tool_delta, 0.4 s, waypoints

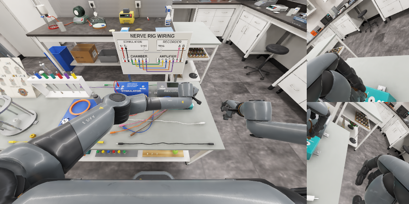R 401 521 320, 0 100 -1, 34 1 94, 9, tips 18 29 107, 26 64 109, 6 44 75, -13 40 67. L 261 569 477, 8 99 12, -65 15 -75, 0, tips 15 -38 123, 24 -50 124, 6 -57 125, -14 -43 56. Base. Head 0 52. Camera 662, 0 79 62, 100 0 0

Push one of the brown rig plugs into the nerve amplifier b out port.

R500500500500500500499t500500500i500501500m500500500r500500500 L502503506t505480493i500506498m500514493r500500500 B500500500
